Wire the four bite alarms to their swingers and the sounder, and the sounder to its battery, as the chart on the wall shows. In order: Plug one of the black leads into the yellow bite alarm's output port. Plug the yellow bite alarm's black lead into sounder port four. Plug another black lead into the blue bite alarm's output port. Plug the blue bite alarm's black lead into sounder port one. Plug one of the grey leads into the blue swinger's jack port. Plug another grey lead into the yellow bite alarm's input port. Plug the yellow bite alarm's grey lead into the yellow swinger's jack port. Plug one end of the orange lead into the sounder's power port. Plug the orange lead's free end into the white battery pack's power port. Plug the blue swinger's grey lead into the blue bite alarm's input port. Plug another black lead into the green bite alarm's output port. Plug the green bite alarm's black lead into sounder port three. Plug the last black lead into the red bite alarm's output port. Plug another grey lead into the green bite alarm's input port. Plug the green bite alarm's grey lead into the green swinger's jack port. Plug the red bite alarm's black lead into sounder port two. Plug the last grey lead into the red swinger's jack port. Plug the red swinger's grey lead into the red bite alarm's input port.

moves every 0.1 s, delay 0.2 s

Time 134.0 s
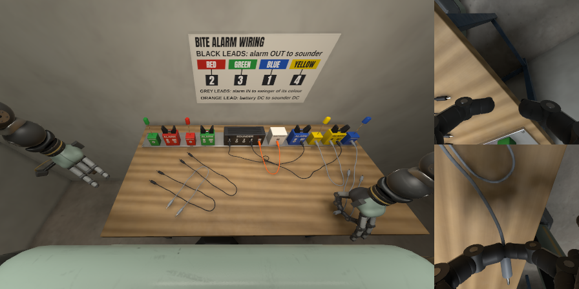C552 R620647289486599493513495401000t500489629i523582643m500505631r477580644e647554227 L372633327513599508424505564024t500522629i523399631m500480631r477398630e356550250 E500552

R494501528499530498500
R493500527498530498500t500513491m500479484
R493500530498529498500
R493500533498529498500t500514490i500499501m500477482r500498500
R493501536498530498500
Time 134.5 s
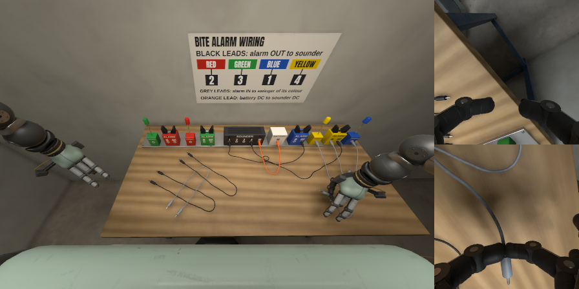C552 R616648305488599497457493410000t500489629i523581643m500505631r477582643e647553241 L372633327513599508424505564024t500522629i523399631m500480631r477398630e356550249 E500552

R493501539497530498500t500515490i500498501m500476481r500498501
R494500541497530499500
R494500543497530499500
R494500544497529499500i500499501r500498501e486497545
R494500545497529499500e483497546
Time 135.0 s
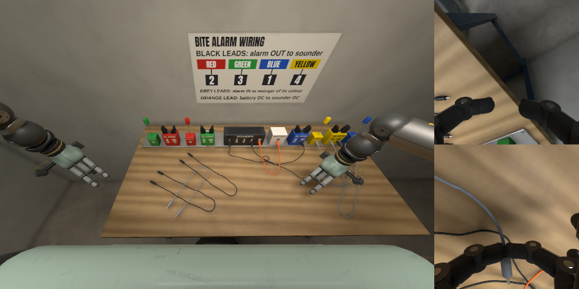C552 R612649327490599498415491448000t500489629i523579644m500505631r477580644e643552263 L372634326513599508424505564024t500522629i523399631m500480631r477398630e356550249 E500552

R494501545497528500500e480498544
R495503542498525500500
R497505536499517500500
R498507528500509500500
R500509524500504500500i500499500m500478483r500499500
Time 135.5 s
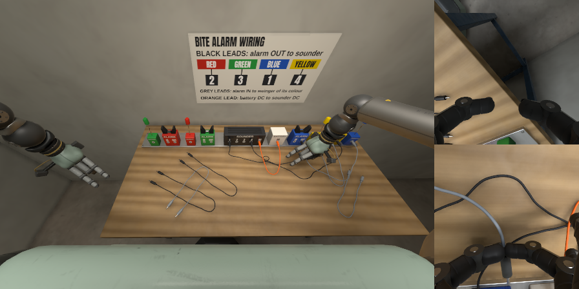C552 R609650350490599497401489493000t500489629i523578645m500505631r477578645e633552284 L372634326513599508424505564024t500522629i523399631m500480631r477398630e356550248 E500552

R501510522t500511493i500498500m500483488r500497501
R501511521t500508496i500498501m500487492
R500509518i500499500r500499500
R500505510r500501500
Rt500508495i500501500
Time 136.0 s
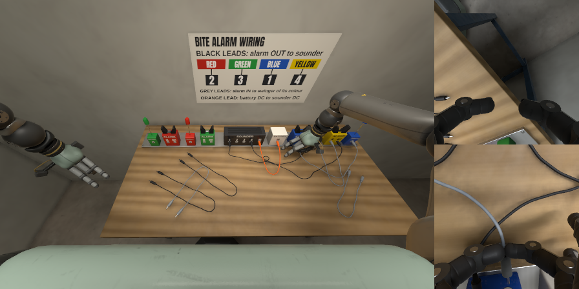C552 R608656362489599497401489497000t500489629i523576646m500505632r477576646e624555296 L372634326513599508424505564024t500522629i523399631m500480631r477398630e356550248 E500552

R501499499
hold
hold
R500502499498502500500
R500503499496504500500
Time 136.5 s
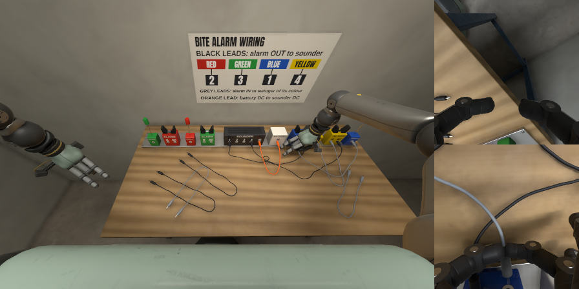C552 R608657363489599497401489496000t500489630i523578646m500505632r477577646e623556297 L372633326513599508424505564024t500522629i523399631m500480631r477398630e356550248 E500552

R499502499496503500500
hold
hold
hold
hold
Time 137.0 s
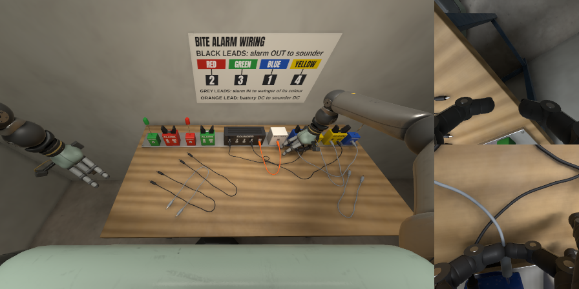C552 R608658363489599493401489501000t500489630i523578646m500505632r477577646e620556299 L372634326513599508424505564024t500522629i523399631m500480631r477398630e356550248 E500552

hold
R501500499
hold
R501499498
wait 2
R500496503501500500500
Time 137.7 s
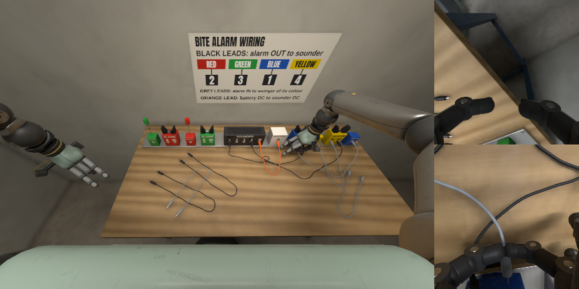C552 R608658363489599493401489501000t500489630i523578646m500505632r477577646e620556299 L372634326513599508424505564024t500522629i523399631m500480631r477398630e356550248 E500552

R500493506
R500496507
R500501506
R500501506501499500500
R500498507
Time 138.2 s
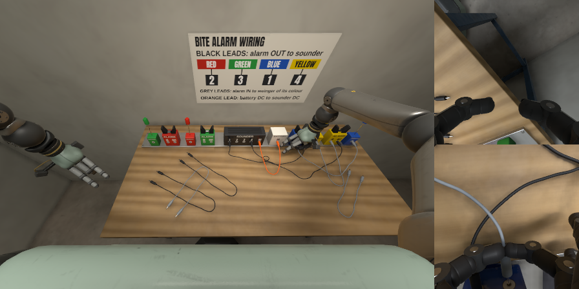C552 R608657366489599494401489501000t500489630i523577646m500505632r477577646e618556301 L372634326513599508424505564024t500522629i523399631m500480631r477398630e356550248 E500552

R500495507501499500500t500509494i500500499m500486490
R499494509502497500500t500510493m500483488
R498496509504497500500t500512492m500481486
R498496511507498500500t500514491m500479484
R498496511509499501500t500515490m500477482
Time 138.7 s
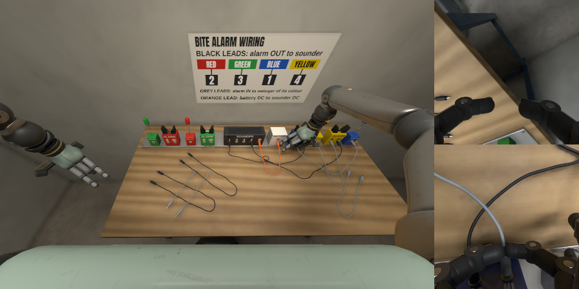C552 R608656369490599496401490497000t500489630i523577645m500505632r477577646e617556303 L372634326513599508424505564024t500522629i523399631m500480631r477398630e356550249 E500552

R498495510509500501500t500516488m500475480
R497495509507500501500t500517488m500475479
R498495509
R499497503501500500500
R500499498499500500500
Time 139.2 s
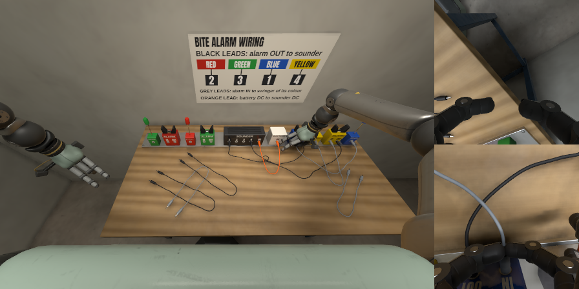C552 R608656371489599505401489496000t500489630i523577645m500505632r477577646e622556299 L372633327513599508424505564024t500522629i523399631m500480631r477398630e356550250 E500552

R501499497
hold
hold
hold
hold
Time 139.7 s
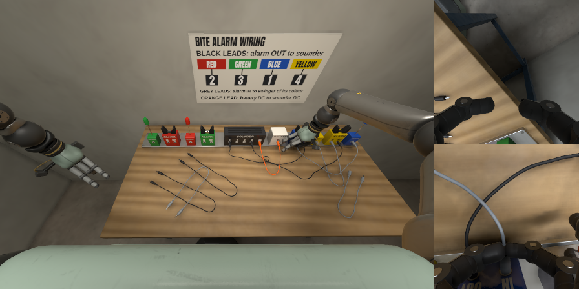C552 R608656369489599504401489496000t500489630i523577645m500505632r477577646e623556297 L372634326513599508424505564024t500522629i523399631m500480631r477398630e356550248 E500552

Rt500515489i500503499m500478482r500503498
Rt500505494i500510495m500491491r500512493
Rt500494499i500518490m500508497r500517490
Rt500489499i500517489m500515499
Rt500488500i500513491m500516500r500517490
R499499499t500488501i500509493m500511501r500519488
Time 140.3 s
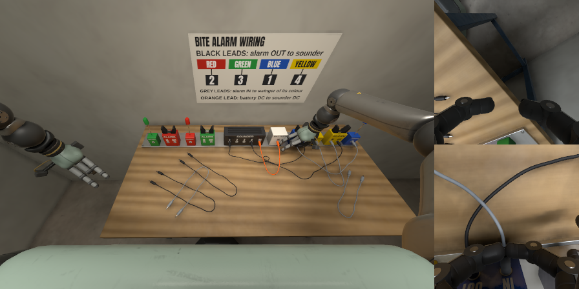C552 R608656369490599504401490496002t500488628i523590638m500508629r477581643e623556297 L372634326513599508424505564024t500522629i523399631m500480631r477398630e356550248 E500552

Rt500490501m500504500r500520487
R497499500500499501500t500492501i500504497r500521485
Rm500499500r500523482
R496499500r500525480
Rt500496503r500526478
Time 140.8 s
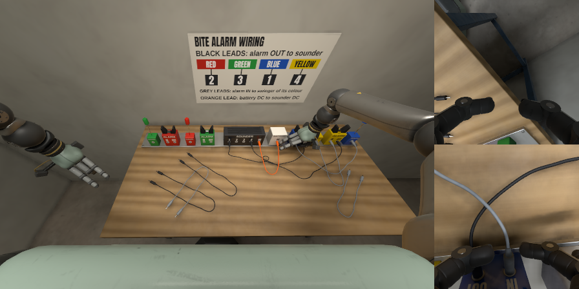C552 R609656369491600504400491497027t500477627i523603629m500521630r477585642e622556297 L372633326513599508424505564024t500522629i523399631m500480631r477398630e356550248 E500552

Rt500497503r500528475
R495493497t500498503r500528474
R493484492t500498503r500529473
R484479488501498502500t500501502
R468481487501496501500t500504500r500498503e505488496
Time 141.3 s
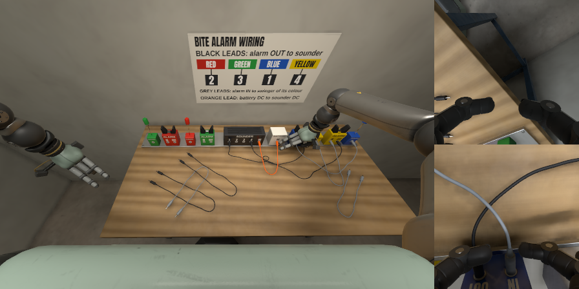C552 R608654368491599504401491496028t500474629i523603629m500520630r477607625e624554296 L372633326513599508424505564024t500522629i523399631m500480631r477398630e356550248 E500552

R452487490501494500500t500504499r500493508e496491505
R444495494501493500500r500492508
R439500497501493500500t500502499r500495505
R440501497501493500500
R439500497502492500500r500499501
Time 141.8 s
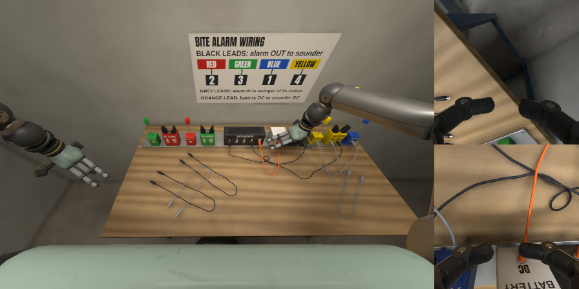C552 R586647364490599505401491486025t500477630i523603629m500520630r477604627e622552298 L372633326513599508424505564024t500522629i523399631m500480631r477398630e356550249 E500552

R439501496502492500500
R439501496502493500500e470500522
R441500497502493500500
R440500498502493500500
R440501497502493501500
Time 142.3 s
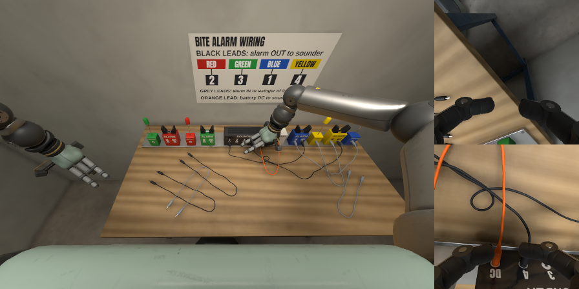C552 R552648363490599507404492473024t500478629i523603629m500520630r477603629e608552310 L372633326513599508424505564024t500522629i523399631m500480631r477398630e356550248 E500552

R441501497502493501500
R440501497502492500500
R440501497502492500500e452501516
R441500497502493500500e452500512
R441500498502493501500e448502511
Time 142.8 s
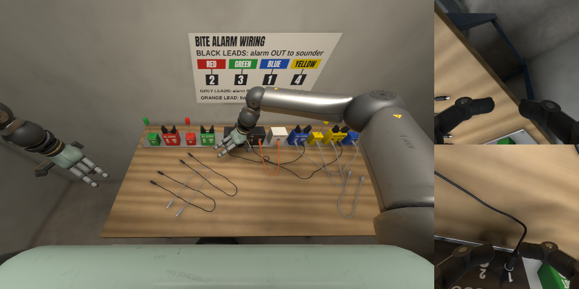C552 R518649362489599509409493459024t500478629i523603629m500520630r477603629e584555320 L372633326513599508424505564024t500522629i523399631m500480631r477398630e357550248 E500552

R440501497502493501500
R441500497502493500500
R441500498502493500500
R447503498503493501500
R460508498502495501500
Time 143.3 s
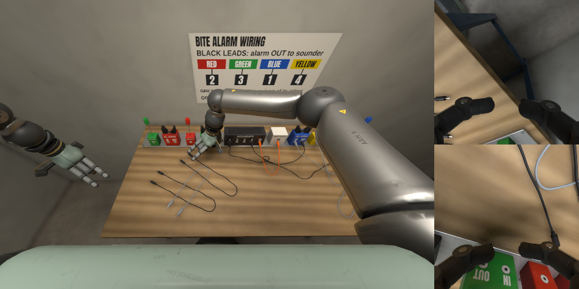C552 R485649361487599510415494447024t500478629i523603629m500520630r477603629e555556323 L373633326513599508424505564024t500522629i523399631m500480631r477398630e357550248 E500552

R474514498501497501500
R487518499501498501500
R496514499
R500506499
R501500499
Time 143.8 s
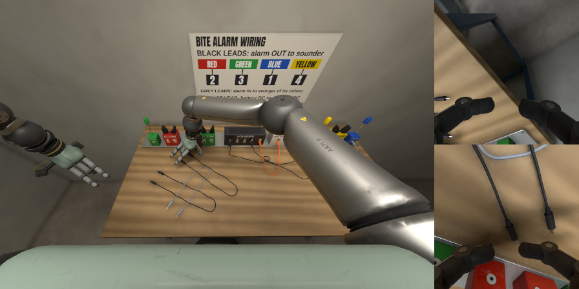C552 R468656360486598511419495441024t500478629i523603629m500520630r477603629e542561320 L373633326513599508424505564024t500522629i523399631m500480631r477398630e357550248 E500552

hold
hold
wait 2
R502499499
hold
hold
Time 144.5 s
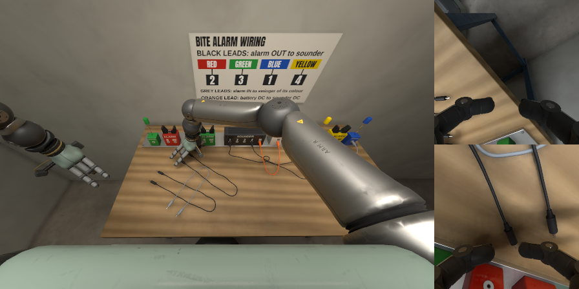C552 R468657360485598511419495441024t500478629i523603629m500520630r477603629e542561320 L373633326513599508424505564024t500522629i523399631m500480631r477398630e357550248 E500552

hold
R501505496t500503500m500497500
R500512494t500503498i500499501m500495498r500499501
R500514494t500501500i500499500m500499500r500500501
R500512496t500500499m500498500
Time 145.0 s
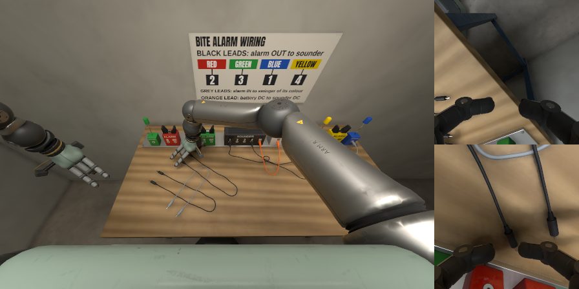C552 R468660359486598511419495441020t500480629i523603629m500518630r477603629e542563320 L373633326513599508424505564024t500522629i523399631m500480631r477398630e357550248 E500552

R500511498t500504498i500498501m500493497r500497503
R501510498t500500501i500503497m500500501r500499500
R501506498t500503501m500498501r500501499
R501502499t500504501m500497502
hold
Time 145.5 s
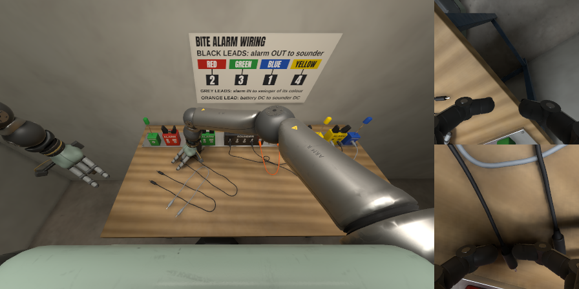C552 R468666359486598511419495441016t500482629i523598633m500515630r477600632e540567319 L373633326513599508424505564024t500522629i523399631m500480631r477398630e357550248 E500552

Rt500504500m500495500
Rt500504500m500495500
Rt500504500m500495500
Rm500495500
Rt500501499i500503497m500496498
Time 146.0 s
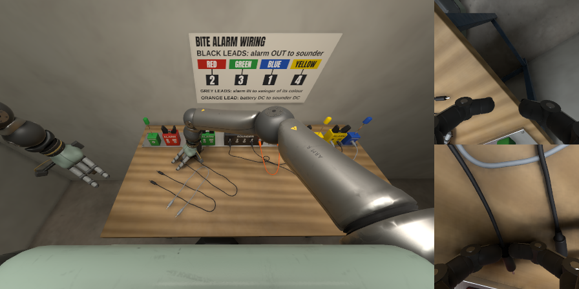C552 R468666359486598511419495441004t500487629i523599632m500508631r477601631e540567319 L373633326513599508424505564024t500522629i523399631m500480631r477398630e357550248 E500552

Rt500507495i500501499m500487491r500499501
Rt500513491i500498502m500479484r500496503
Ri500495504r500493506
Rt500510495i500493505m500484490r500493505
Ri500492506r500494505
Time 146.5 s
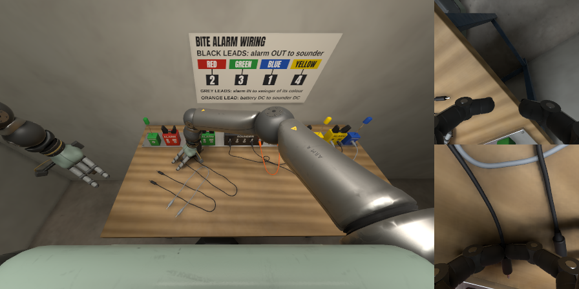C552 R468666359485598511419494441000t500489627i523598633m500505629r477597634e540567319 L373634326513599508424505564024t500522629i523399631m500480631r477398630e357550248 E500552

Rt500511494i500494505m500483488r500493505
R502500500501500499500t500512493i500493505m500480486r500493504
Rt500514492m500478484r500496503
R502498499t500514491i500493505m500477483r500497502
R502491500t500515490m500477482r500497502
